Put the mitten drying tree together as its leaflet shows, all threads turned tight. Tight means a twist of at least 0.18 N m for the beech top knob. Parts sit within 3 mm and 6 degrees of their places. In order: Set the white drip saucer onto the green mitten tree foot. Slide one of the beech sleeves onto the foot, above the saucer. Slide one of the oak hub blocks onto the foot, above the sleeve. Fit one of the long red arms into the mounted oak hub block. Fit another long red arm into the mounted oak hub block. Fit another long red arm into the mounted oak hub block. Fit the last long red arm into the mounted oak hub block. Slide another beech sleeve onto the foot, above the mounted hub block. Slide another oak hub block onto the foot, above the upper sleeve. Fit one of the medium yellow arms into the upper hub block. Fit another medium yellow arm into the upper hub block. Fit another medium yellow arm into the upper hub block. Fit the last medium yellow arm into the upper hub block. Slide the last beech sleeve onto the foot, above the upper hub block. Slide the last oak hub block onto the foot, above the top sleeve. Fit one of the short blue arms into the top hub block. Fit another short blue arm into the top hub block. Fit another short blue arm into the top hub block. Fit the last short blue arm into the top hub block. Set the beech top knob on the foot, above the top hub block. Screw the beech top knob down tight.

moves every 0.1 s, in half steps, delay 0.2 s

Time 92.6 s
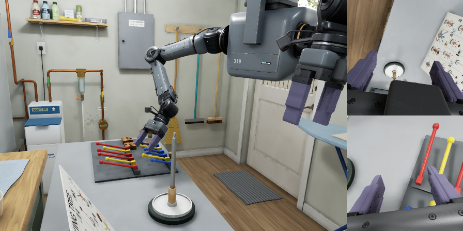C514 R470607520444569454437500578074e479513611 L567534371484599499416486448094e644456403

R459508602501570502500
R462508599500568500500
R464510594500564500500
R471506574501550502500
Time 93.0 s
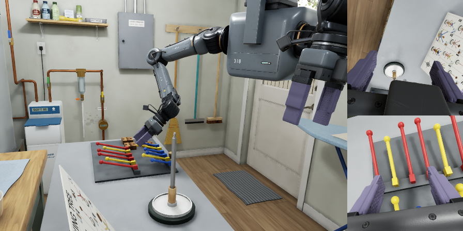C514 R461609543429569489485500599074e482515615 L567534371484599499416486448094e644456403

R482504549501534502500
R485502537500526500500
R487502536502524499500
R488502538502524499500
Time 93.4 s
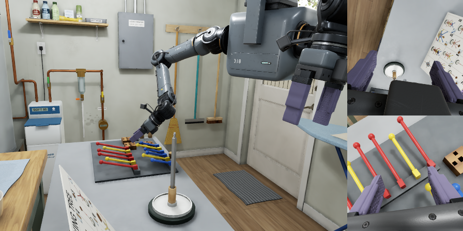C514 R456610556428568510515501599074e489519622 L567534371484599499416486448094e644456403

R486502539500526500500
R483502546498530501500
R483502553500534500500
R482502555501536502500
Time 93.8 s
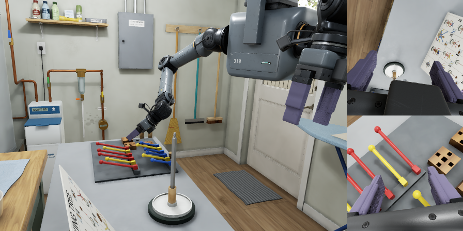C514 R453610565432569525534500594074e499527629 L567534371484599499416486448094e644456403

R479502563501542502500
R473502584501556502500e564560501
R473508599500566500500
R472508603501568502500
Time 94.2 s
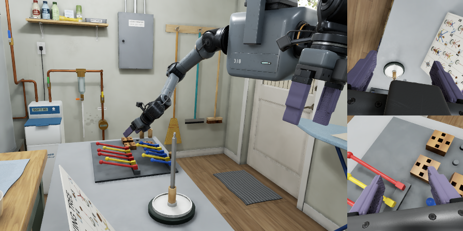C514 R448611583447569550569500572074e512538631 L567534371484599499416486448094e644456403

R477516593501562502500
R479532579500552500500
R485542556500536500500
R489540531501516502500
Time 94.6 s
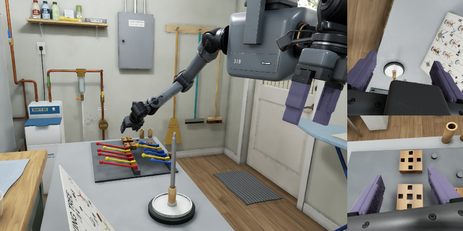C514 R444616601471569567592500540074e520550625 L567534371484599499416486448094e644456403

R492528512501504502500
R496512502
hold
R499500498
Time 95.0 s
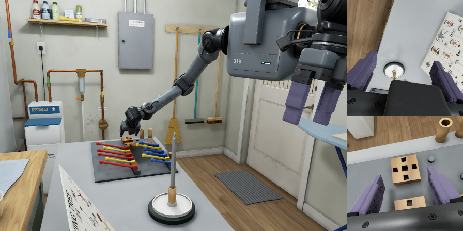C514 R442622605476568569595500532074e520552622 L567534371484599499416486448094e644456403

hold
R497506508
R493520520
R489532531
R486538539
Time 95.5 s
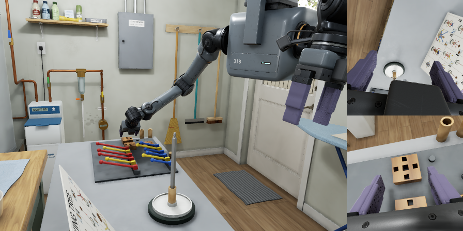C514 R442623607476568569595500533074e520552622 L567534371484599499416486448094e644456403

R485536537
R489530531
R493518518
hold
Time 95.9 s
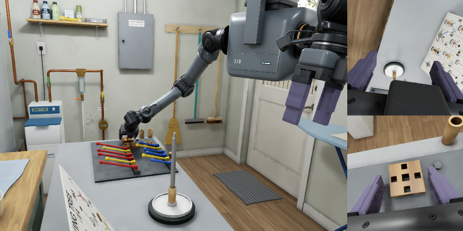C514 R439632615476568569595500533074e520554620 L567534371484599499416486448094e644456403

R500502500
R500500500500500500460
R500500500500500500460
R500500500500500500460
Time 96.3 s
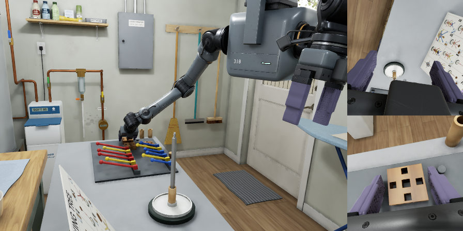C514 R438633616476568569595500533074e520554620 L567534371484599499416486448094e644456403

R500500500
hold
R500500500500500500460
R500500500500500500490
R500500500500500500490
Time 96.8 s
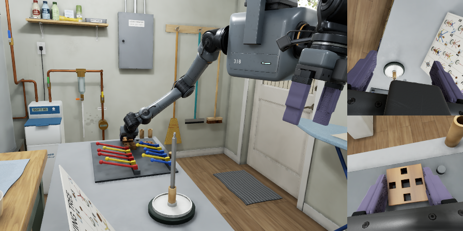C514 R438633616476568569595500533059e520554620 L567534371484599499416486448094e644456403

R500500500500500500490
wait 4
R500482500
R499460498
R499440492498494501500
R497428482497486503500
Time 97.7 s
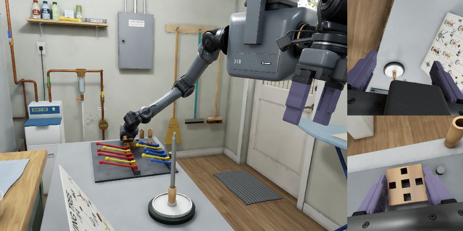C514 R438628616476568569594500533059e521553621 L567534371484599499416486448094e644456403

R493424459496468506500
R491428432492450508500
R492438414488442507500
R494446409486438508500
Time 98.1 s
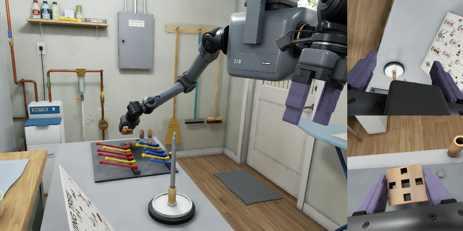C514 R437611604454570555581507559059e525546631 L567534371484599499416486448094e644456403

R495448407486434508500e528472534
R497448408489434509500e530476529
R498448405491434510500e524476525
R501450406491434510500e515472524
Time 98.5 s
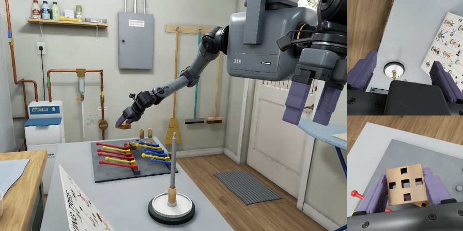C514 R436600586433570525549516586059e531540639 L567534371484599499416486448094e644456403

R506448406492434512500e507466525
R511450408492436512500
R514452407492436512500
R517454408495434513500
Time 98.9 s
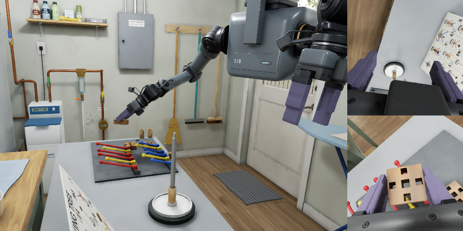C514 R438589566425565485501523597059e532533644 L567534371484599499416486448094e644456403

R522454410497434514500
R526456413498434516500
R531460415498434516500
R535460415498436516500
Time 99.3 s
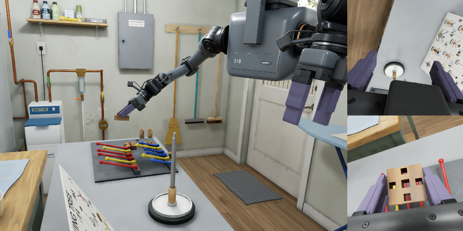C514 R443579545435556448452522585059e526524647 L567534371484599499416486447094e644456403

R541462417500436515500
R546464419500434515500
R549468422503434516500
R551472426504438515500
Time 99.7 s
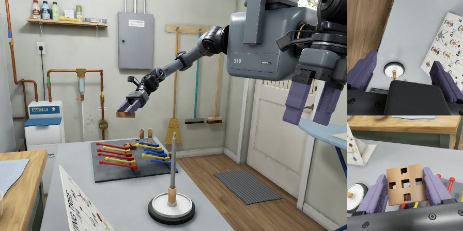C514 R454570525466549420412513546059e515517645 L567534371484599499416486448094e644456403

R542478445503454512500e431444471
R529488466501470508500e451454477
R524494475502476506500e461460480
R522492475502478506500e456446473
